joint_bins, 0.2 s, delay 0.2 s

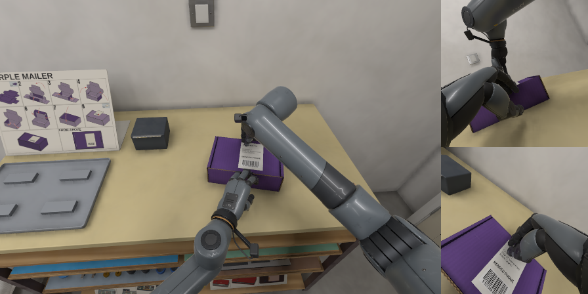R joints 48 19 -40 85 30 -75 39, 662 10 959, -7 9 -99, 96 26 -4, 0, tips 17 36 123, 24 53 125, 6 51 125, -13 56 121. L joints -10 13 -40 101 -84 -21 104, 511 -21 901, 67 -35 -65, -69 0 -72, 34, tips 17 -24 124, 26 -70 124, 6 -79 125, -15 -71 121. Torso joints 685. Base. Camera 130 13 1443, 70 11 -70, 15 -99 0

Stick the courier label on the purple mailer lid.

124 128 127 130 125 130 129 0 128 129 128 128 127 128 128 128 128 128 128 128 129 128 128 127 128 128 128 74 127 137 130 128 123 130 128 135 128 128 128 128 128 128 128 128
